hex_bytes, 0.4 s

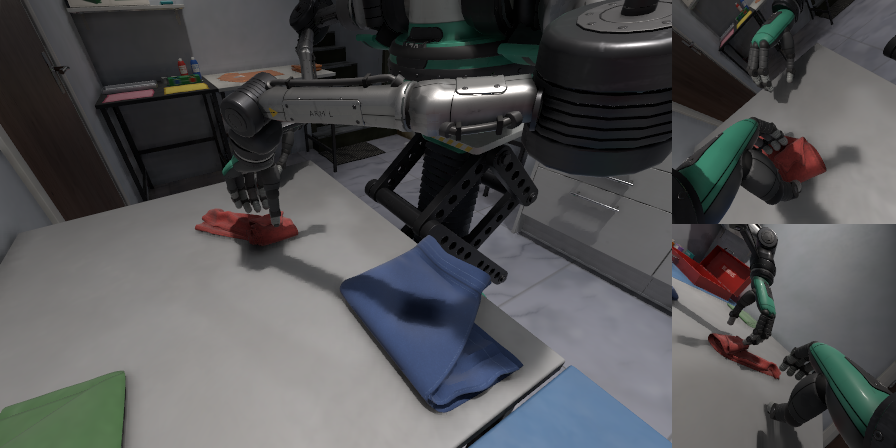R -166 276 637, -30 82 -49, -44 -58 -69, 49, tips 15 15 124, 21 79 126, 4 79 125, -13 79 122, -27 81 109. L -136 286 465, 3 100 -7, 50 -7 -86, 56, tips 15 -11 124, 21 -83 125, 4 -82 125, -13 -83 122, -27 -85 110. Base. Camera 487, -3 57 82, 100 5 0

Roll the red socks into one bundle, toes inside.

8218408238008217D298A8018488068007BE8008007C88027FF7C68018037D47FE8067F68038008008009C57FF76880080488F8047FE8837FB80088E800800875801800800800
